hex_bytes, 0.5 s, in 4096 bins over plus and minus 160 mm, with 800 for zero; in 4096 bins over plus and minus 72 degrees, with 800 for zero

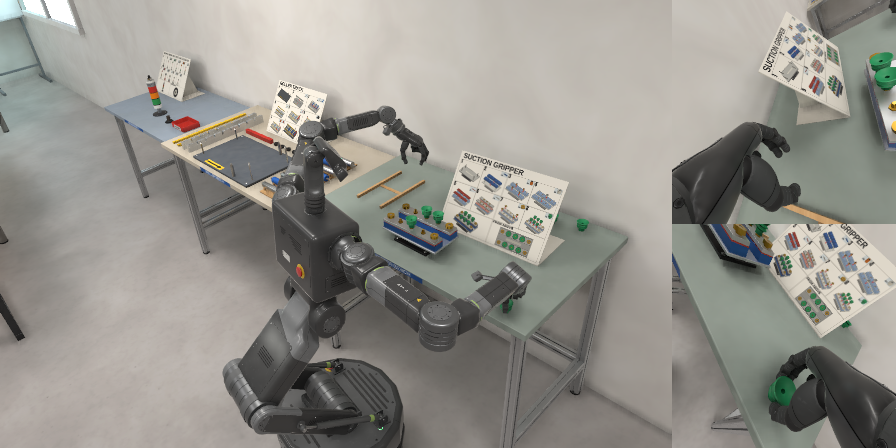R 407 1187 1248, 0 100 0, 31 0 95, 32, tips 16 22 124, 24 68 125, 6 70 125, -10 41 66, -22 39 59. L 208 1024 1945, 0 100 -1, -97 1 24, 47, tips 15 -16 124, 24 -77 125, 6 -77 125, -10 -41 66, -22 -40 59. Base. Camera 2066, -6 55 83, 99 11 0

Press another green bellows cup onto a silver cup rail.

800800800800800800DAC80486F7EA7F57D47F67FE7E27F88008007D88097FF7D9800800800800800800837800800800800800800800800800800800800800800800800800800
